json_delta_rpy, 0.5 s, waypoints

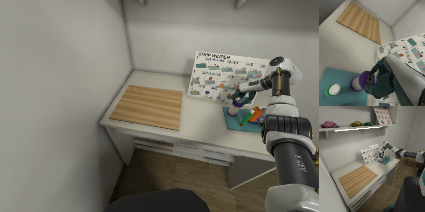R 532 -532 113, 0 0 -100, 62 79 0, 17, tips 15 24 124, 15 69 126, 6 43 74, -10 40 66, -22 39 59. Base. Head -8 43. Camera 102 -17 598, 68 -10 -72, -14 -99 0

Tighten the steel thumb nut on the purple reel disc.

{"arm": {"position": {"x": 0.1, "y": -0.2, "z": 0.2}, "grip": 0.00, "thumb": {"thumb_x": 2.0, "thumb_y": 26.1, "thumb_z": -8.2}, "index": {"index_x": 4.3, "index_y": -28.7, "index_z": -9.8}, "middle": {"middle_x": 0.0, "middle_y": 0.0, "middle_z": -2.0}, "ring": {"ring_x": 0.0, "ring_y": 0.0, "ring_z": -2.5}, "little": {"little_x": 1.0, "little_y": 0.0, "little_z": -2.0}}, "base": {"forward": -0.1, "left": 0.0, "turn_left": 0.0}}
